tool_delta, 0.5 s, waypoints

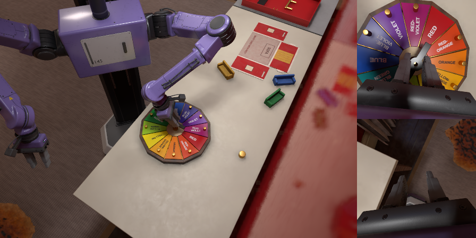R -513 875 368, 2 92 -39, -100 0 -5, 41. L -7 930 590, 42 91 -7, -17 0 -99, 26. Base. Camera 1029, 0 84 54, 100 0 0

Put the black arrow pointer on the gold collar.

R500500500 L497498508499500500490 B500500500
